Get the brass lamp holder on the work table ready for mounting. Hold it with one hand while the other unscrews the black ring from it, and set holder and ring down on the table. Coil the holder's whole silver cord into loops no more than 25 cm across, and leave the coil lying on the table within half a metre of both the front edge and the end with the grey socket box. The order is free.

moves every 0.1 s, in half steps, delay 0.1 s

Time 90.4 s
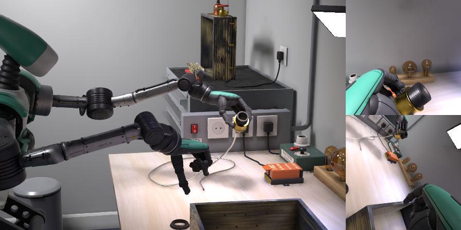C514 R515628588533594507557474578048t515504625i515590625m507543574r491540566l479539559e408603540 L553623704536577448408521467040t516481624i521427626m505425625r488432622l472430609e434616744

L485510596496472499500
L480508592494464498500
L478506582494458498500
L475504568494452498500
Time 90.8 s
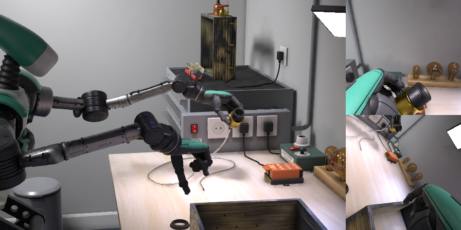C514 R515628588533594507557474578048t515504625i515590625m507543574r491540566l479539559e408603540 L551626725548575454417521448040t516481624i521427626m505425625r488432622l472430609e428621755

L472502553494450498500
L468500539494450498500
L466500529495450496500
L466502521497450497500e501508496
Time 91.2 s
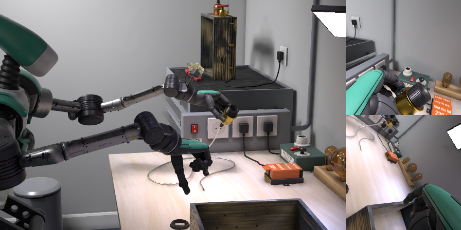C514 R515628588532594507557474578048t515504625i515590625m507543574r491540566l479539559e408603540 L546626738563572471442519421040t516481624i521427626m505425625r488432622l472430609e424625759

L461500511497450497500e508504488
R498498499 L455502506498450499500e510506480
L446506495500450500500t503480495m499506498e512506474
L435512486502452504500e513508477
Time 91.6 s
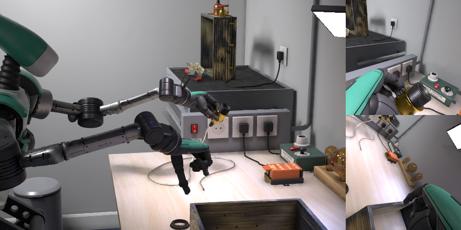C514 R515628588533594507557474578048t515504625i515590625m507543574r491540566l479539559e408603540 L536627743571570499480519404040t516481624i521427626m505425625r488432622l472430609e425628756

L426524475504462511500e507514483
L421534468504480520500e497518492
L424542460504502525500e483520507
L429548456506520529500e476522519
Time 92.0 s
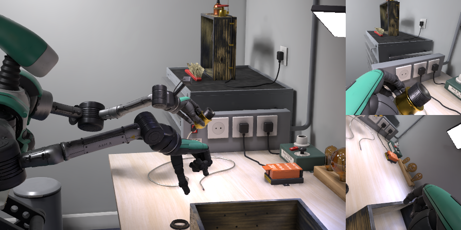C514 R515628588532594507557474578048t515504625i515590625m507543574r491540566l479539559e408603540 L522631740565574515500521402040t516481624i521427626m504425625r488432622l472430609e425630755

L438554456509532532500e472522526
L443552455509540532500e469518529
L448550457510542531500e469514529
L451548459512542526500e471510527
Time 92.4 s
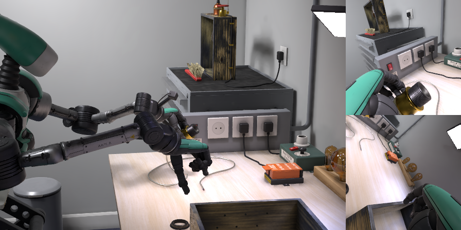C514 R515628588532594507557474578048t515504625i515590625m507543574r491540566l479539559e408603540 L506643729549587507471524407040t516481624i521427626m504425625r488432622l472430609e417636761

L452548461514544523500e471508527
L452546461516544522500e469506526
L451544462517544520500e470502525
L451544465517544517500t501482496i499512497m501505499e470500525
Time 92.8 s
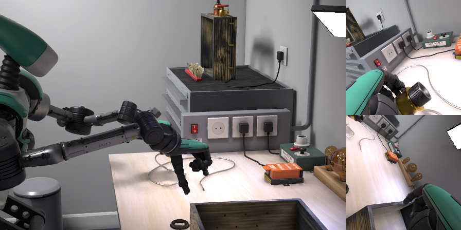C514 R515628588533594507557474578048t515504625i515590625m507543574r491540566l479539559e408603540 L495654721536593504439526425040t517481624i521427626m504425625r488432622l472430609e411637767

L450544466518544516500e472500526
L448544468519544514500t500485498i499511498m500504500
L447544469519544514500t500486497i500510498
L450538472519540512500t500484497i500511498m500505499
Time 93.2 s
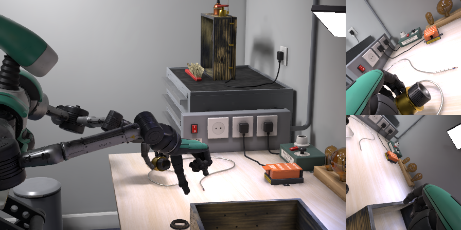C514 R514628588532594507557474578048t515504625i515590625m507543574r491540566l479539559e408603540 L485663715527596507418527449040t516481624i521427625m504425625r488432622l472430609e406637771

L458526479517534507500t501484497
L466514484514526505500t501486498i500510498m500504499
L477508490509518505500
L486504495505512504500
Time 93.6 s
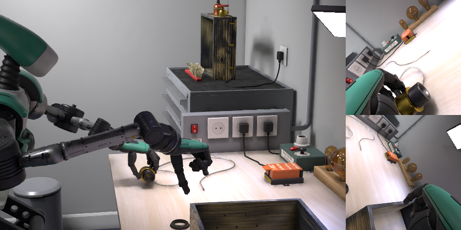C514 R514628588533594507557474578048t515504625i515590625m507543574r491540566l479539559e408603540 L475669710524596513406527477041t515482624i521427625m504425626r488432622l472430609e401636775

hold
hold
hold
hold
hold
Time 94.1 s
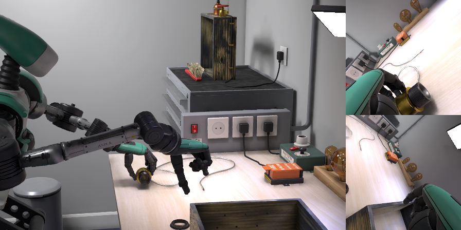C514 R514628588533594507557474578048t515504625i515590625m507543574r491540566l479539559e408603540 L474669710523596514405525481041t515482625i521427625m504425626r488432622l472430609e400636776

L500502500
L498506499
L498510499
L500510500
L500508500
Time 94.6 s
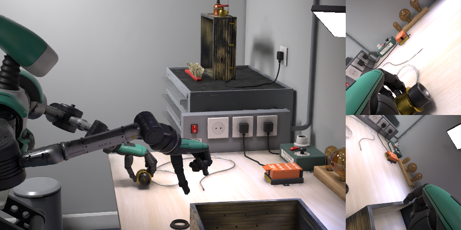C514 R514628588533594507557474578048t515504625i515590625m507543574r491540566l479539559e408603540 L474671709523596514405525481041t515482625i521427625m504425626r488432622l472430609e400637775

L500508500
L500508500
L500498500t502483497i499511498m501505499
Lt502482497
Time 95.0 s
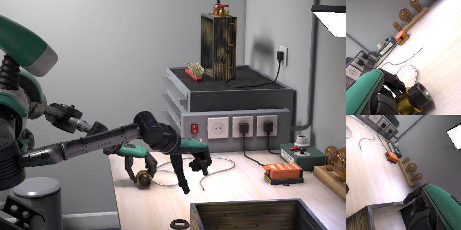C514 R514628588533594507557474578048t515504625i515590625m507543574r491540566l479539559e408603540 L474672709523596514405526481040t515482625i521427625m504425625r488432622l472430609e400637775

L500500500
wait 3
Lt501488498i500508499m500504499
Lt500496500i500502500m500501500
Lt500501500i500499500m500499500r500499500l500499500
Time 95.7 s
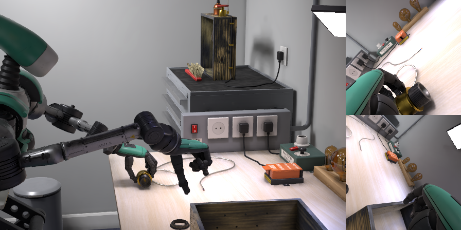C514 R514628588533594507557474578048t515504625i515590625m507543574r491540566l479539559e408603540 L474672709523596514405526481041t516481625i521426626m504424626r488432622l472430609e400637775

Lt500501500i500499500m500499500r500498500l500498500
Lt500502500i500498500m500498500r500497500l500497500
Lt500502500i500498500m500497500r500497500l500497500
Lt500506500i500494500m500494500r500492500l500492500
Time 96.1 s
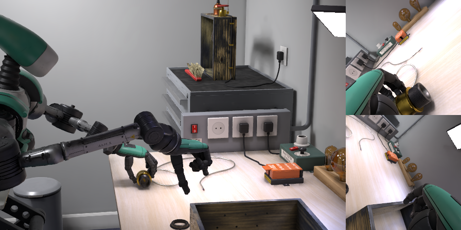C514 R514628588533594507557474578048t515504625i515590625m507543574r491540566l479539559e408603540 L474672709523596514405525481046t515484625i521424626m504422626r488429622l472427609e400637775

Lt500510500i500489500m500490500r500484500l500484500
Lt500511500i500488500m500490500r500483500
Ll501492499
Ll500496499
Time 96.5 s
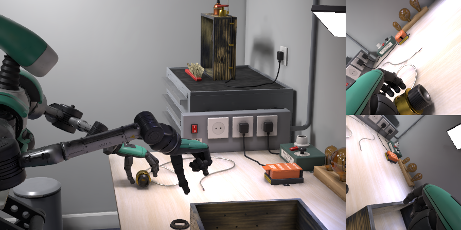C514 R514628588533594507557474578048t515504625i515590625m507543574r491540566l479539559e408603540 L474672709523596514405525481067t515494625i521413626m504412626r488413622l472412609e400637775

Ll500497499
hold
Lt500499500
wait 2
L496482499
L494460498
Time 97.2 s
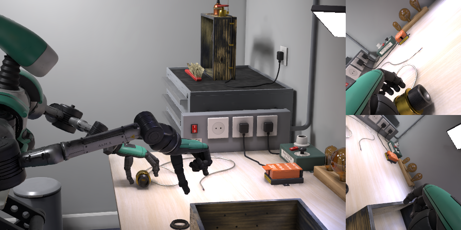C514 R515628588533594507557474578048t515504625i515590625m507543574r491540566l479539559e408603540 L474671709523596513405525481070t515496625i521411626m504410626r488410622l472409608e400637775

L498436496
L505422497
L519416503
L529420507e531468495
